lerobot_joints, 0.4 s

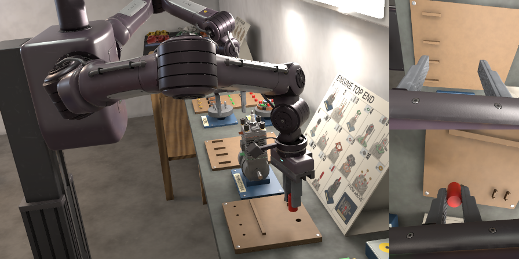R joints 109 42 -123 94 -69 12 125, 514 -243 77, 0 0 -100, -27 96 0, 19. L joints 125 49 -131 112 -70 15 58, 454 253 129, 0 0 -100, 100 1 0, 69. Torso joints 753. Base. Camera 278 -1108 630, 3 93 -38, 99 -8 -11
{"right_j1.pos": 108.6, "right_j2.pos": 41.7, "right_j3.pos": -122.9, "right_j4.pos": 94.3, "right_j5.pos": -68.6, "right_j6.pos": 11.8, "right_j7.pos": 125.5, "right_grip.pos": 17, "left_j1.pos": 124.8, "left_j2.pos": 49.4, "left_j3.pos": -130.8, "left_j4.pos": 111.6, "left_j5.pos": -69.7, "left_j6.pos": 15.3, "left_j7.pos": 57.8, "left_grip.pos": 63, "t1.pos": 752.9, "forward.pos": 0.0, "left.pos": 0.0, "turn_left.pos": 0.0}

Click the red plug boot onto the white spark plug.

{"right_j1.pos": 115.0, "right_j2.pos": 32.8, "right_j3.pos": -118.3, "right_j4.pos": 98.2, "right_j5.pos": -73.1, "right_j6.pos": 18.2, "right_j7.pos": 137.4, "right_grip.pos": 0, "left_j1.pos": 124.9, "left_j2.pos": 49.4, "left_j3.pos": -130.8, "left_j4.pos": 111.7, "left_j5.pos": -69.7, "left_j6.pos": 15.4, "left_j7.pos": 57.8, "left_grip.pos": 63, "t1.pos": 752.3, "forward.pos": 0.0, "left.pos": 0.2, "turn_left.pos": 0.0}
